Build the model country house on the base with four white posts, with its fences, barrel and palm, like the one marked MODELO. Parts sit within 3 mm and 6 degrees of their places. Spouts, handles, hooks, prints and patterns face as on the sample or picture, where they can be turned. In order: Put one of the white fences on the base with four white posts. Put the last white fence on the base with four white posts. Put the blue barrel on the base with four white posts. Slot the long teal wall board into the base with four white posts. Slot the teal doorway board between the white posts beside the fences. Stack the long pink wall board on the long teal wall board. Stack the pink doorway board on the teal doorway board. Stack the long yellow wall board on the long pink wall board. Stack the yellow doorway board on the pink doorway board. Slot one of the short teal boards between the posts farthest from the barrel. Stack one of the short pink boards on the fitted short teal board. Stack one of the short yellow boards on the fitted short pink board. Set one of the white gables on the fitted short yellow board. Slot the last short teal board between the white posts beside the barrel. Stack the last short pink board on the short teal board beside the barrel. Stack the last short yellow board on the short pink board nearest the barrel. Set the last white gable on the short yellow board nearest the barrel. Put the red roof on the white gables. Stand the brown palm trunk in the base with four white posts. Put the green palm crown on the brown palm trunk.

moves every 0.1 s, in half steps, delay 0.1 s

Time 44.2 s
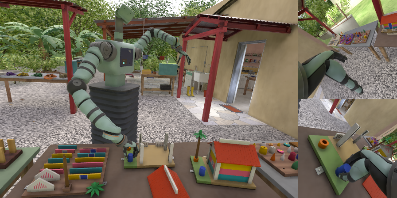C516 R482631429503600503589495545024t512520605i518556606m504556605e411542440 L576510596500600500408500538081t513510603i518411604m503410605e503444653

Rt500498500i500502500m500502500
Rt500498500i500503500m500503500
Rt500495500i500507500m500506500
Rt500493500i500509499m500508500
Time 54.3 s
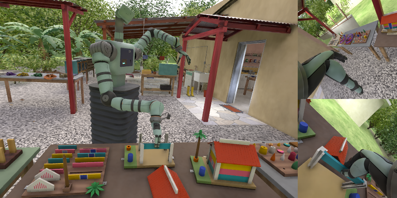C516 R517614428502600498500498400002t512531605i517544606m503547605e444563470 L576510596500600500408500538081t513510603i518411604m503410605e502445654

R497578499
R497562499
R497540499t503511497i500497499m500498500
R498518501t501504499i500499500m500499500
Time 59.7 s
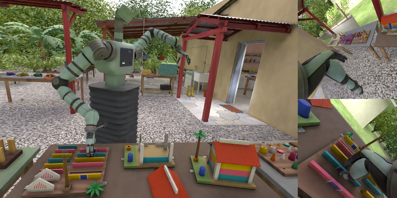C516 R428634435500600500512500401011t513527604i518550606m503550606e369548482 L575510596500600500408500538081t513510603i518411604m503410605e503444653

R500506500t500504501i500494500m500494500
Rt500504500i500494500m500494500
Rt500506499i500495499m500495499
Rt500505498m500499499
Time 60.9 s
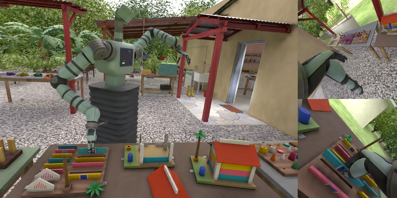C516 R431626435500600500512500401002t513531604i518545605m504545605e367545480 L575510596500600500408500538081t513510603i518411604m503410605e503444653

R582458490
R594460493e554542483
R597460499e564544485
R596460506e568546494
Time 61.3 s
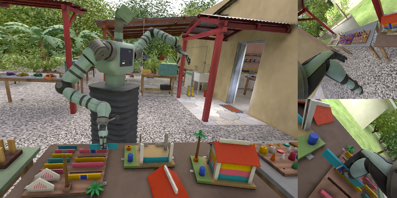C516 R448618433500600500513500401002t513531604i518545605m504545605e375551478 L575510596500600500408500538081t513510603i518411604m503410605e503444653

R595460515e574546503
R593460523e579546507
R591460528e583542512
R590460531e587538516
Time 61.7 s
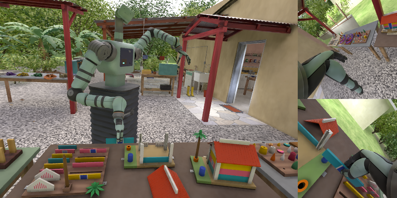C516 R472609438500600500513500401002t513531604i518545605m504545605e396564478 L576510596500600500408500538081t513510603i518411604m503410605e503444653

R589458533e591530519
R588460536e593524523
R587462539e593520524
R586464541e590510513
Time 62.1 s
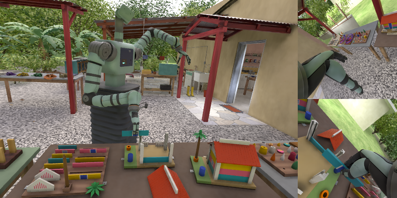C516 R492600446500600500512500401002t513531604i518545605m504545605e416570483 L576510596500600500408500538081t513510603i518411604m503410605e503444653

R586468541e586500490
R582480538e578490474
R573496532e569488476
R548512522e543492488
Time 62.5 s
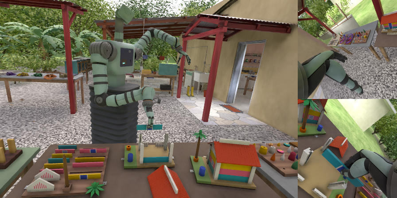C516 R510597455500600500512500401002t513531604i518545605m504545605e434568480 L576510596500600500408500538081t513510603i518411604m503410605e503444653

R522524509e517496494
R506516504e505498496
R498504501
hold
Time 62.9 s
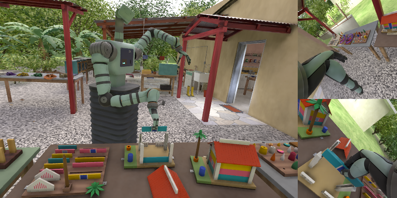C516 R514600456500600500512500401002t513531604i518545605m504545605e436568479 L576510596500600500408500538081t513510603i518411604m503410605e502444654

hold
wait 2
R496498500
hold
hold
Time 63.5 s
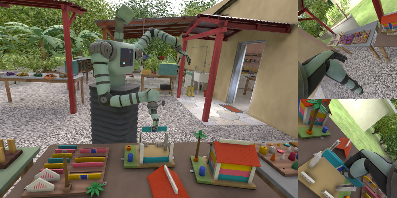C516 R513600456500600500513500401002t513531604i518545605m504545605e436568479 L576510596500600500408500538081t513510603i518411604m503410605e502444653

hold
hold
R499502498498502501500
R501508497495504503500
R499508498
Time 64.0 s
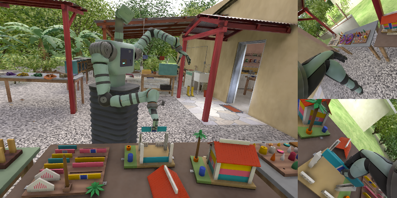C516 R513601456499600499512499401002t513531604i518545605m504545605e437568480 L576510596500600500408500538081t513510603i518411604m503410605e502444653

R497508499
R497512499
R497514499
hold
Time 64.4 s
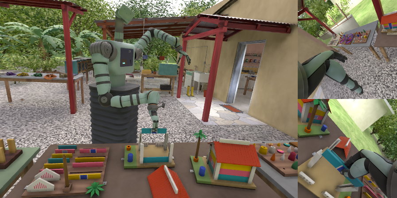C516 R513604456499600497511498401002t513531604i518545605m504545605e437568479 L576510596500600500408500538081t513510603i518411604m503410605e502444653

R497500499
hold
hold
R497516499
R497536499
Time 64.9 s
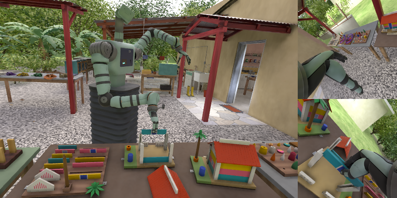C516 R513605456499600497511498401002t513531604i518545605m504545605e436568479 L576510596500600500408500538081t513510603i518411604m503410605e502444653

R497552499t502511497e500496487
R498566501e504494485
R499576498e509494487
R499578498e514494491
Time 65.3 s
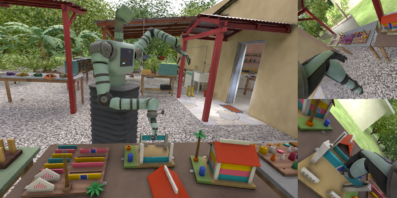C516 R513617456498600497511498401002t513530605i518545605m504545605e437567477 L576510596500600500408500538081t513510603i518411604m503410605e502444653

R497564499e514496496
R497542499t501509497i500494498m500497498e513498498
R497518499t500503499i500498499m500499499
Rt500499500i500501500m500501500
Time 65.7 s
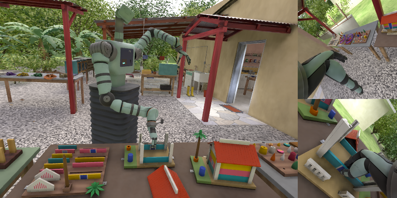C516 R514632456498600497511497401002t513530605i518545605m504545605e440566476 L576510596500600500408500538081t513510603i518411604m503410605e502444653

Rt500499500i499501500m500501500
Rt500498500i500502500m500502500
Rt500498500i500502500m500503500
Rt500495500i500507500m500506500
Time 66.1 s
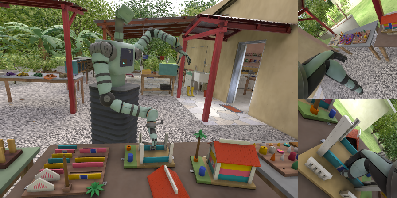C516 R514632456499600498511498401006t513528605i518546606m504547605e440566476 L576510596500600500408500538081t513510603i518411604m503410605e502444653

Ri500507500m500506500
Rt500497500m500505500
hold
R498486501
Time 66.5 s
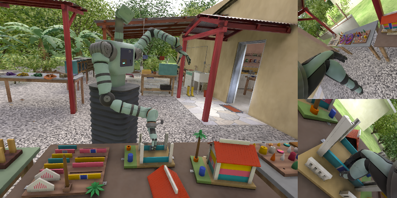C516 R514632456499600498511498401017t513524605i518553605m504554605e440566476 L576510596500600500408500538081t513510603i518411604m503410605e502444653

R498462501
R496438500
R492416497e480504500
R485404492e476504500
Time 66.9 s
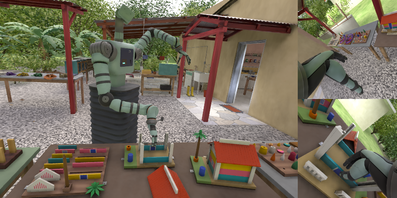C516 R513624456499600498511498401018t513524605i518554606m504554605e437567476 L576510596500600500408500538081t513510603i518411604m503410605e502444653

R473404486500500500500e471506505
R455416479e460506504
R434438469500500500500e442502494
R419464461e426498484
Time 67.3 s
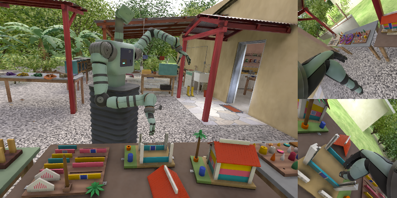C516 R506603452500600498511498401018t513524605i518554606m504554605e426568476 L576510596500600500408500538081t513510603i518411604m503410605e502444653

R411490456500500500500e414490477
R408512455e409482472
R409522457e408472470
R410526459503500501500
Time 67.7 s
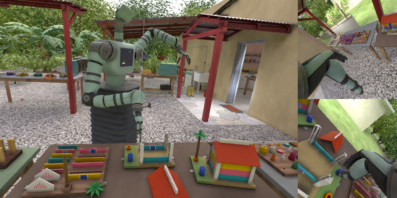C516 R489602444500600498512498401018t513524605i518554606m504554605e412566472 L576510596500600500408500538081t513510603i518411604m503410605e502444653

R411526458
R411526458500500500500
R411528458e422448475
R411528458e428444474
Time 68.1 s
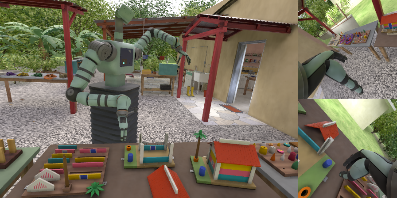C516 R467609433500600499512499401018t513524605i518554606m504554605e388554465 L576510596500600500408500538081t513510603i518411604m503410605e503444653

R411526458e436446482
R411526458500500500500e442446485
R412526460
R414530459
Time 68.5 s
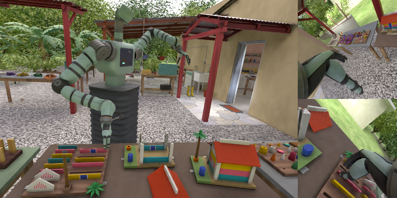C516 R447616424500600499512499401018t513524605i518554606m504554605e375542461 L576510596500600500408500538081t513510603i518411604m503410605e503444653

R418536462502500499500
R433540470
R457538480
R481530492
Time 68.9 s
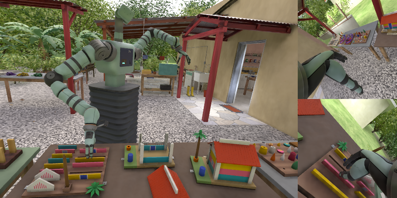C516 R431624416500600500512500401018t513524605i518554606m504554605e371538461 L575510596500600500408500538081t513510603i518411604m503410605e503444653

R495514498
hold
hold
hold
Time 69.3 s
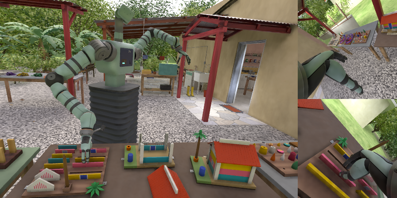C516 R430628416500600500512500401018t513524605i518554606m504554605e372539461 L576510596500600500408500538081t513510603i518411604m503410605e503444653

hold
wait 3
R501512502e507506497
R501528502t500505500i500496500m500497500
R503532501t500507500i500494500m500495500
